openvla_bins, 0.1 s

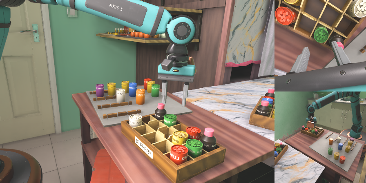R 123 31 660, -2 95 30, -95 -11 28, 54. Camera 347, 2 -95 -31

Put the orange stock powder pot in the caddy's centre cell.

120 122 145 129 132 130 124
